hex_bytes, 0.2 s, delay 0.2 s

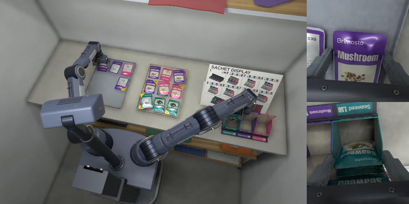R 437 1189 496, -1 100 -3, -97 0 22, 79. L -455 1287 968, 0 100 0, -98 0 21, 83. Base. Camera 1305, -5 89 45, 100 5 0

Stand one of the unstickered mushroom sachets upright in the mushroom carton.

8008008008008008004BA8048047FB800800800535800800800
